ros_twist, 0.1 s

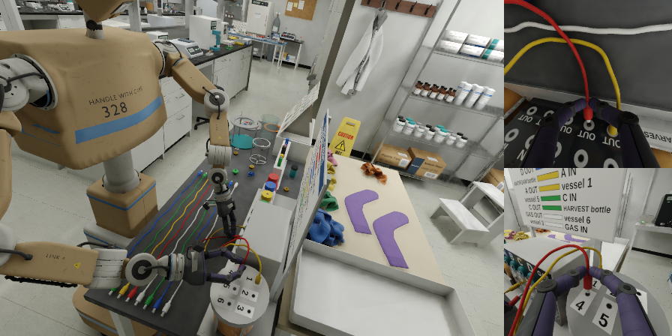R 568 -209 188, 83 53 -17, 53 -85 0, 1, tips 0 -9 146, 0 9 147. L 486 -8 37, 43 -22 -87, -4 96 -26, 1, tips 0 9 146, 0 -9 147. Base. Camera 625 -572 752, -16 81 -57, 94 30 16

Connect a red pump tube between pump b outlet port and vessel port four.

right_twist: {linear: {x: 0.008, y: 0.007, z: -0.023}, angular: {x: 0.00, y: 0.00, z: 0.00}}
right_gripper: {position: 0.000}
right_thumb: {thumb_x: 0.000, thumb_y: -0.010, thumb_z: 0.005}
right_index: {index_x: 0.000, index_y: 0.015, index_z: 0.010}
left_twist: {linear: {x: 0.021, y: 0.003, z: 0.000}, angular: {x: 0.00, y: 0.00, z: 0.00}}
left_gripper: {position: 0.000}
left_thumb: {thumb_x: 0.000, thumb_y: 0.000, thumb_z: 0.000}
left_index: {index_x: 0.000, index_y: 0.000, index_z: 0.000}
cmd_vel: {linear: {x: 0.000, y: 0.000}, angular: {z: 0.00}}
